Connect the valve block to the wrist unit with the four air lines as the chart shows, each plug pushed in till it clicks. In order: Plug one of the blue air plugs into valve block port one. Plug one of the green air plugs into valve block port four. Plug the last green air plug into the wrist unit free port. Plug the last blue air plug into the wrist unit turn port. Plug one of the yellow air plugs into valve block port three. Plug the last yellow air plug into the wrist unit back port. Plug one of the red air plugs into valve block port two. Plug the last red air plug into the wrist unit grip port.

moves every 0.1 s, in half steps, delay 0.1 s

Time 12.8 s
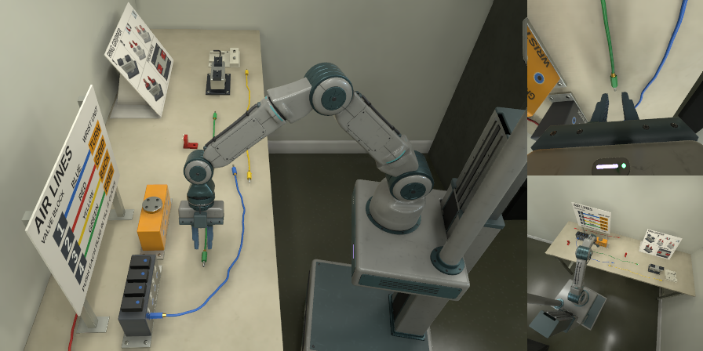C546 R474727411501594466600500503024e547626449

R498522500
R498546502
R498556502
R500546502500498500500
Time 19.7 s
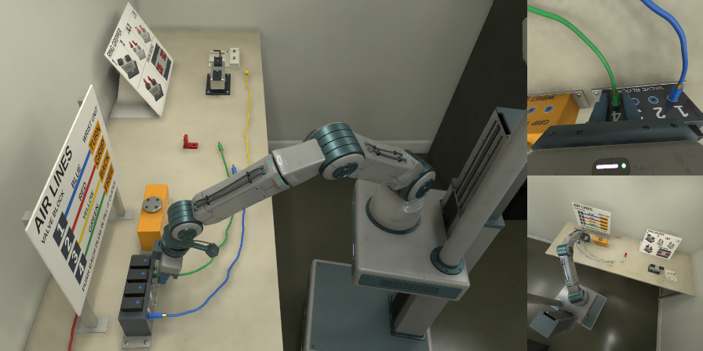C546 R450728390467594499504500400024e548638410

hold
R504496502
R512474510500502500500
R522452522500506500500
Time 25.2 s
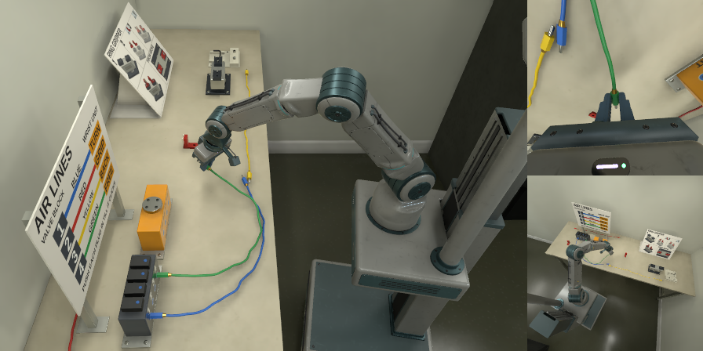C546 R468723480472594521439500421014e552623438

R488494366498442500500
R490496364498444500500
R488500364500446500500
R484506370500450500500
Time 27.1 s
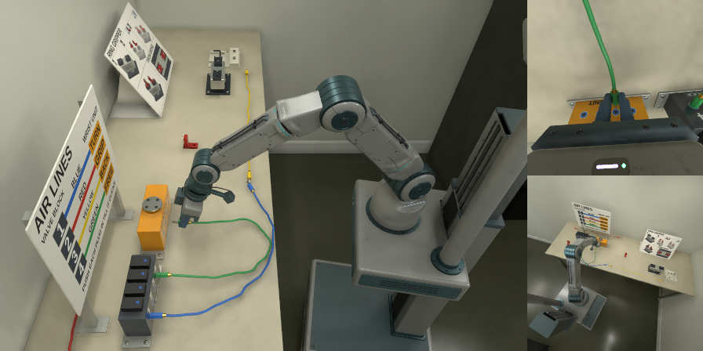C546 R456728432466594499504500400014e550626433

R480500500
R484498500
R484500500
R482500500
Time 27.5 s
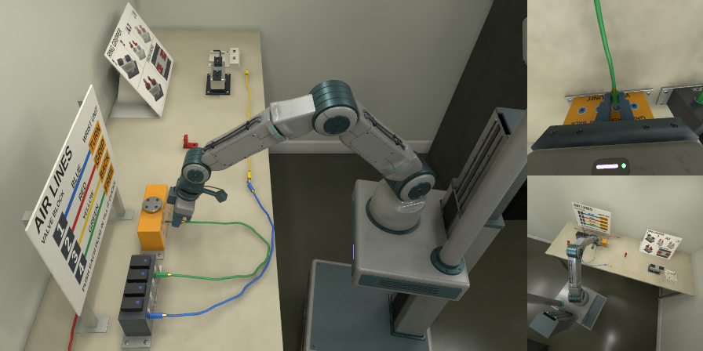C546 R452728432467594499504500400014e548628433

R480498500
R476496500
R476496500
R478496500
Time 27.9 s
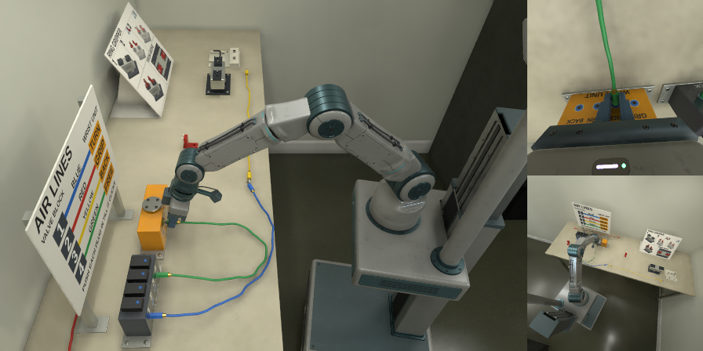C546 R449729432468595499504500400014e545630433

R476498500
hold
hold
hold
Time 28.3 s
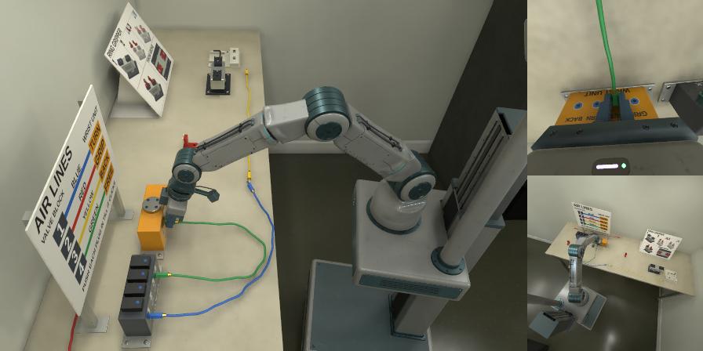C546 R448729432469595499504500400014e544632433

R490498500
R496498500
R500498500
R502498500
hold
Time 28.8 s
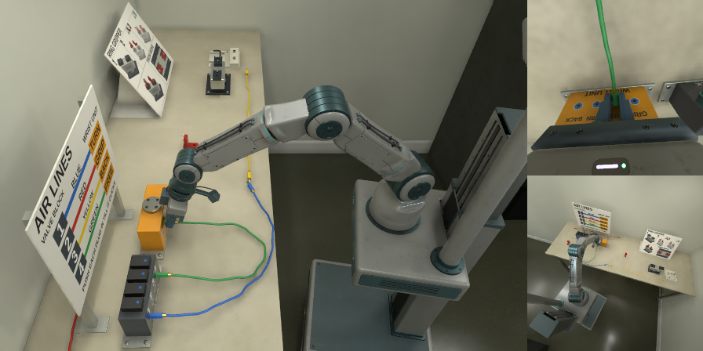C546 R448729432468595498504500400014e544631433

hold
R500498502
R498498502500500500514
R498498502500500500510
hold
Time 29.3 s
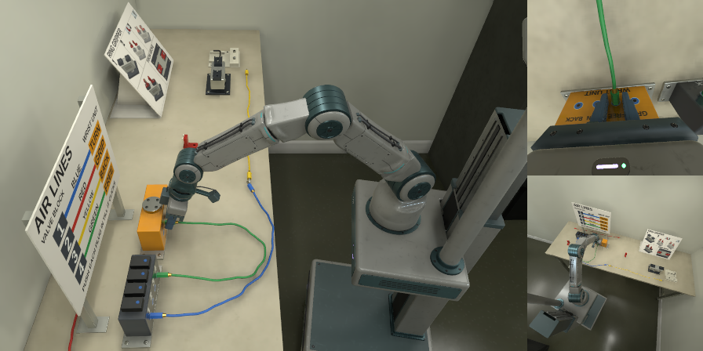C546 R448728432467594498504500400027e545631433

hold
R504496500
R514478504500502500500
R528458510500508500500
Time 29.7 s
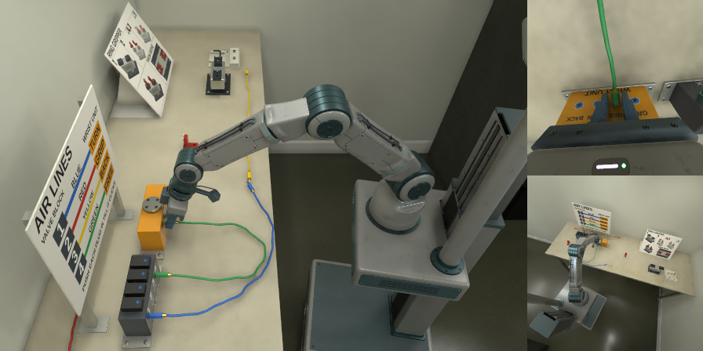C546 R449727432467594499503500400024e546630433

R552454531500524500500
R575464553500540498500e562450483
R587484569500550498500
R589498573500556498500
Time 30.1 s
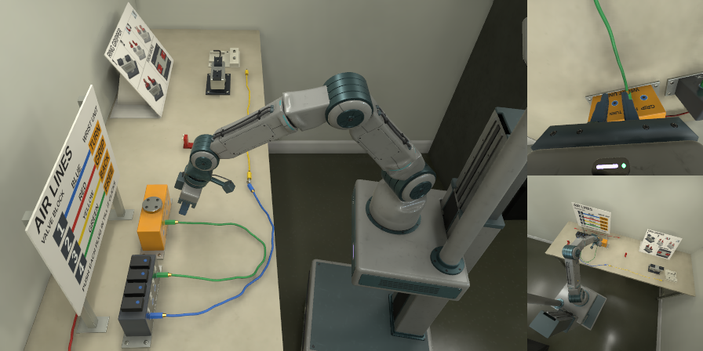C546 R463720442468594506479499402024e558620431

R587506575500560498500
R585508573500560498500
R585508571500560498500
R585508573500560496500
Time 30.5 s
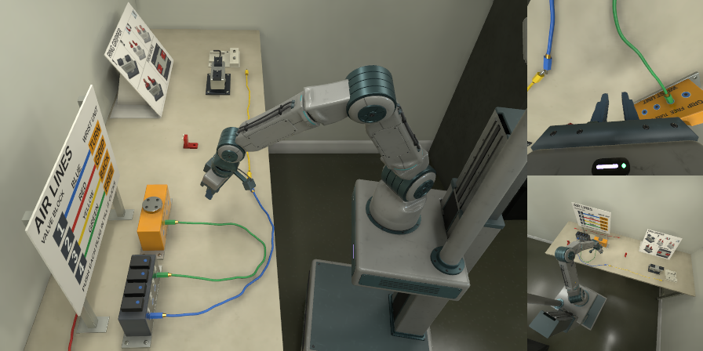C546 R479721455473595517444499417024e564616429

R587510575500558496500
R589514573500556498500
R579520565500546498500
R563522551500536498500
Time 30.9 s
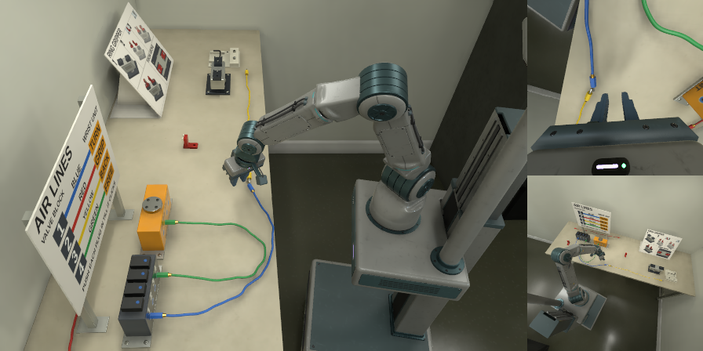C546 R499724471484595526414499449024e571613427

R540520535502522498500
R524514520502510500500
R512508508
hold
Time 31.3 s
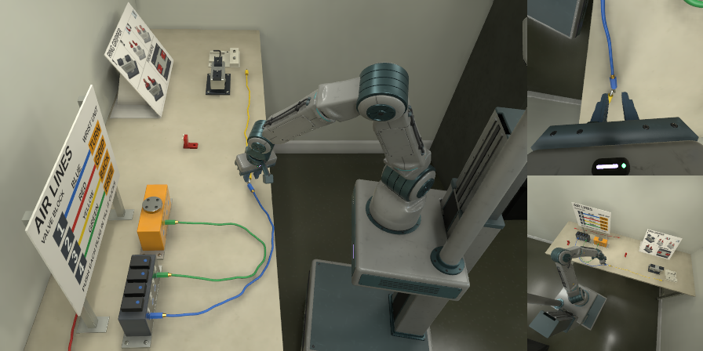C546 R505727476487595528409500458024e570613427

hold
hold
hold
R498522502
R498544504
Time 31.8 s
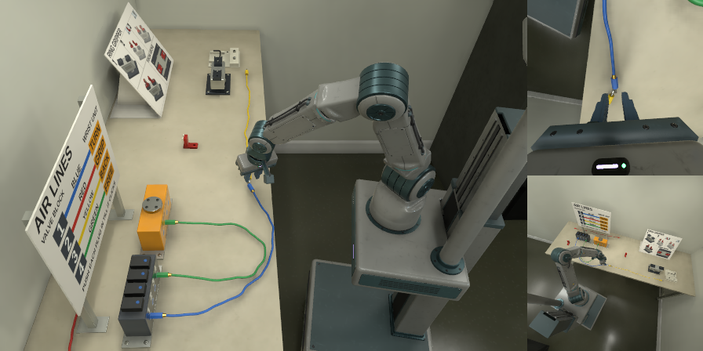C546 R505727476487595528409500458024e570613427

R500552504
R500546502
R500534500
R500522500500498500500
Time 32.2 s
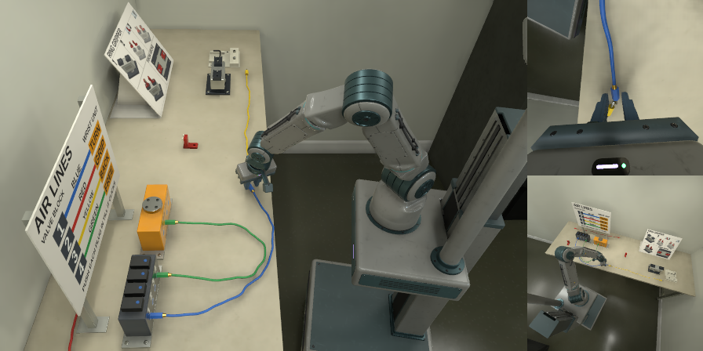C546 R505737477487595528409500458024e563617427

R502510500
hold
hold
R500500500500500500476
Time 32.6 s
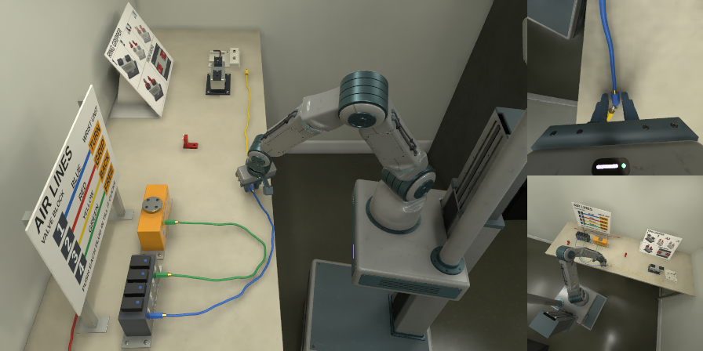C546 R505739477487595528410500457024e561618427

hold
hold
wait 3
R488472490498494500500
R474442478498486500500
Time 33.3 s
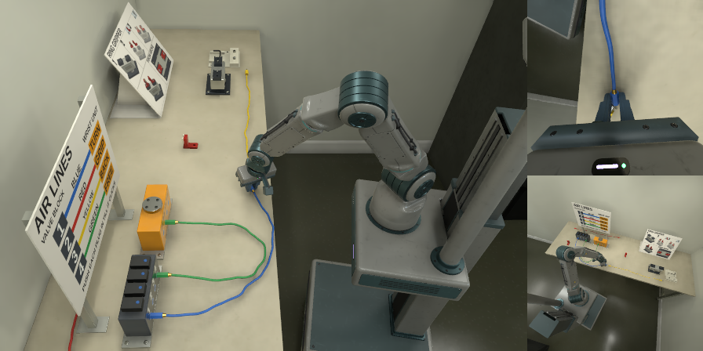C546 R505739477487595528410500457014e561618427

R451428459500466500500
R431438441502446500500
R417458431500436500500
R417476429500434500500
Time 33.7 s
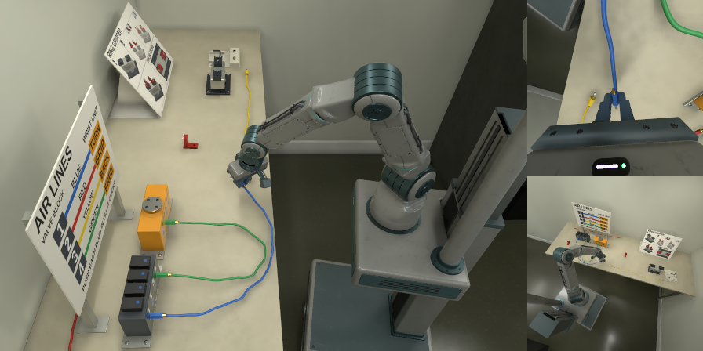C546 R495727469481595524422500437014e568614429

R419486427500432500500
R419490427498432502500
R415494427498432502500
R411500429498434500500e450530517
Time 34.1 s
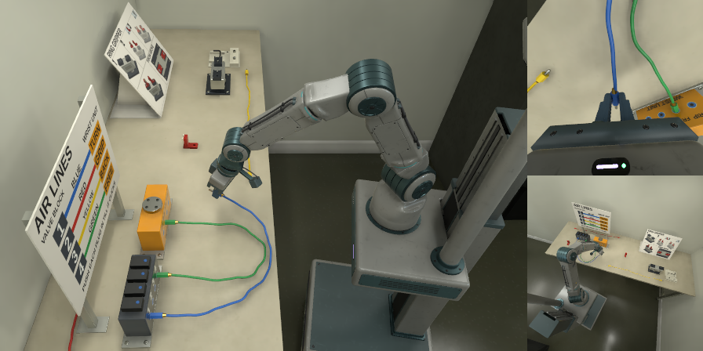C546 R476723452471595511466500406014e562616435

R417514441498444500500e444538513
R429526459498458502500e444540517
R452526481500478502500e458532515
R472520494e472522506
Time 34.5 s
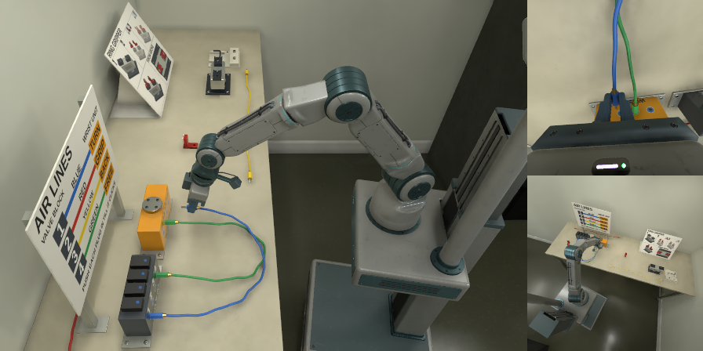C546 R461725442470595500500500400014e553622437

R488512498e488510500
Re496504500
hold
hold
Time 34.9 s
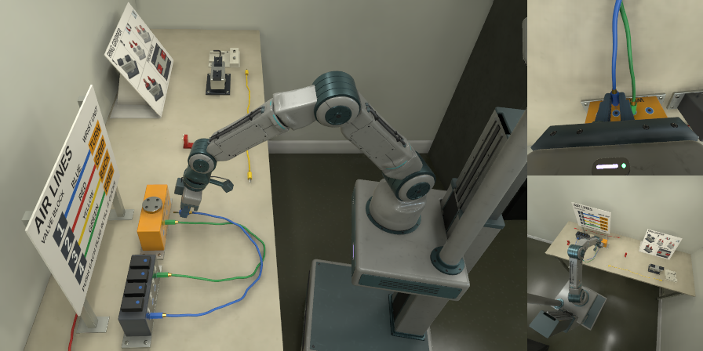C546 R457728441469595499503500400014e549625437

hold
R490502502
R482504504
R480504502
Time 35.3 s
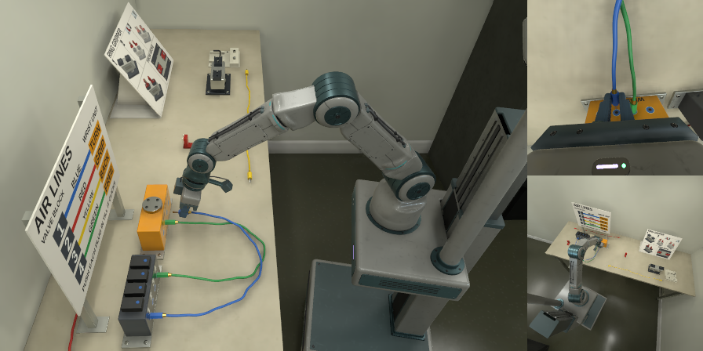C546 R455729441469595499503500400014e548626438

R482500500
R484498500
R484500500
R482500500
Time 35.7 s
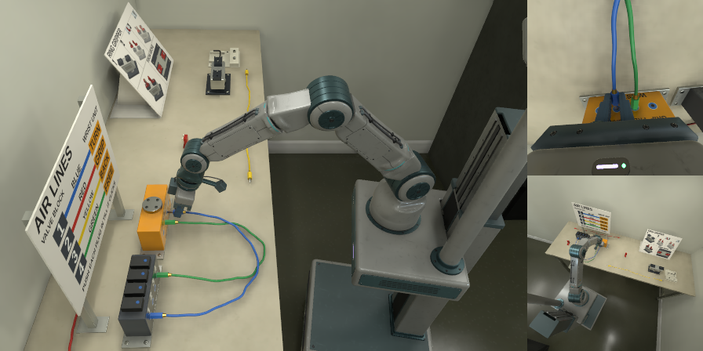C546 R452729441469595499503500400014e546629438

R478498498
R476500500
R476500500
R478500500
